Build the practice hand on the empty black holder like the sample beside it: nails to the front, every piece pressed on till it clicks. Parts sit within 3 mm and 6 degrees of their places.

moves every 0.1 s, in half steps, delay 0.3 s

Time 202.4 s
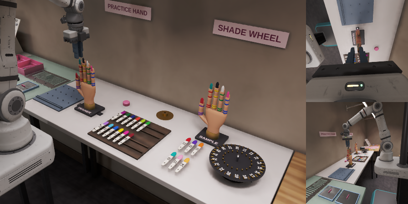C530 R416626566500600500558500582014e384534485

R472496399498500500540
R478506417500500500540
R486510443500500500532
R493510470
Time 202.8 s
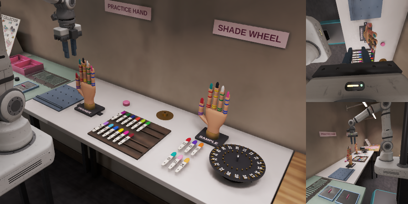C530 R411622546500600500558500582038e377531465

hold
hold
hold
hold
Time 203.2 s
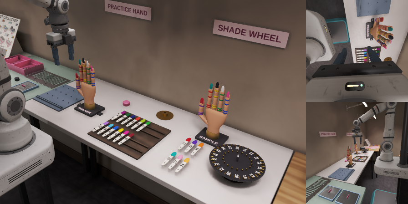C530 R409624538500600500558499582069e373531458

hold
hold
hold
hold
